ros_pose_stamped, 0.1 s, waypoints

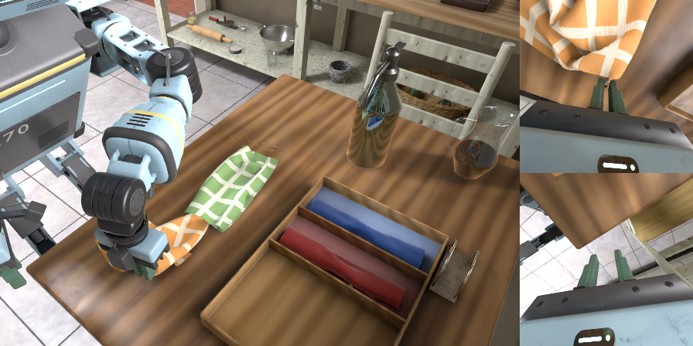R 401 -222 841, 0 -1 -100, 95 -31 1, 30. L 561 -73 807, 0 0 -100, 97 25 0, 10. Base. Camera 962 -244 1446, -43 56 -71, 80 60 0
right_pose: {position: {x: 0.4014, y: -0.2221, z: 0.8412}, orientation: {x: 0.811, y: 0.585, z: -0.001, w: 0.004}}
right_gripper: {position: 0.0297}
left_pose: {position: {x: 0.5613, y: -0.0733, z: 0.8075}, orientation: {x: 0.612, y: 0.791, z: -0.002, w: 0.000}}
left_gripper: {position: 0.0095}
base: {forward: 0.0000, left: 0.0000, turn_left: 0.000}

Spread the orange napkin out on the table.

right_pose: {position: {x: 0.4019, y: -0.2224, z: 0.8418}, orientation: {x: 0.811, y: 0.585, z: -0.001, w: 0.004}}
left_pose: {position: {x: 0.5648, y: -0.0716, z: 0.8129}, orientation: {x: 0.590, y: 0.808, z: -0.002, w: 0.000}}
left_gripper: {position: 0.0052}
base: {forward: 0.0000, left: -0.0004, turn_left: 0.000}
